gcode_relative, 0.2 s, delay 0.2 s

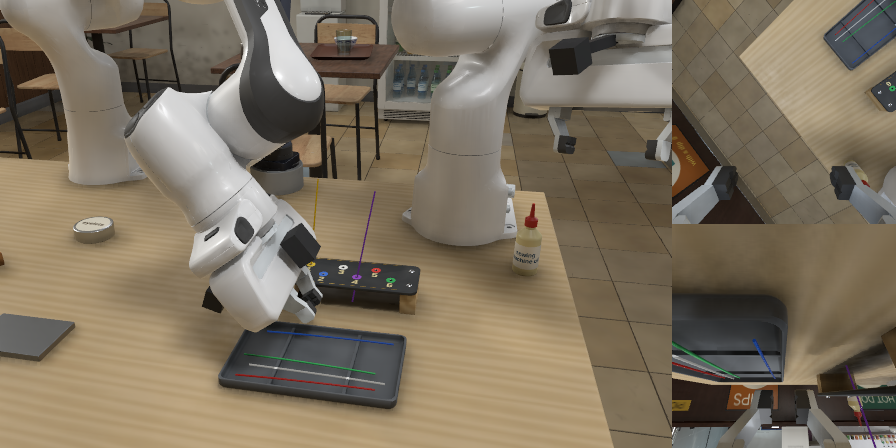R 419 255 44, -12 60 -79, -98 -20 0, 18. L 338 549 245, 36 0 -93, -47 -87 -18, 80. Camera 973 519 431, -84 -34 -42, -38 93 -1

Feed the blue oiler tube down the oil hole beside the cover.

T1 G91 G1 X0.1 Y-0.1 Z-3.2
